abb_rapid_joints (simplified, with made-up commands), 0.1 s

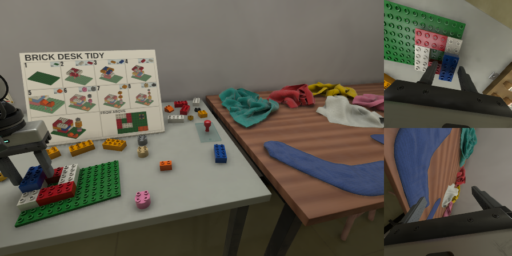R joints -5 47 47 130 -119 78 -111, 416 -441 134, 91 0 -42, 38 44 81, 110. L joints 114 69 -108 102 -81 93 -126, 421 362 44, 0 0 -100, -39 92 0, 50. Torso joints 217. Base. Head 0 30. Camera 130 0 335, 87 0 -50, 0 -100 0
T_ROB_R: MoveAbsJ [-4.9,46.6,46.7,130.2,-119.3,78.2,-111.3], v10, fine, tool0;
T_ROB_R: g_MoveTo 110.0;
T_ROB_L: MoveAbsJ [113.9,69.2,-107.9,101.6,-81.1,93.1,-125.8], v10, fine, tool0;
T_ROB_L: g_MoveTo 50.2;
Set_torso [216.8];
Set_base [0.0,0.0,0.0];
Set_head [0.0,30.0];

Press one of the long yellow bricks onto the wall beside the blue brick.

T_ROB_L: MoveAbsJ [114.5,69.0,-107.4,101.3,-80.6,94.0,-125.9], v30, fine, tool0;
Set_base [-0.2,0.0,0.0];
Set_head [-0.1,30.0];
